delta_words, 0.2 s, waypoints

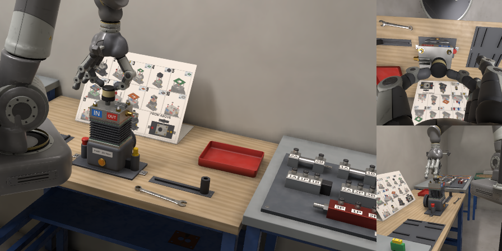R -198 548 1552, 0 100 0, -94 1 34, 33, tips 0 -31 159, 30 95 176, 0 26 160, -30 102 174. Base. Camera 1596, 4 39 92, 100 -9 0

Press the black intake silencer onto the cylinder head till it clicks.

R down 9 close 15t500509496i500500500m500484493r500506496 B500500500
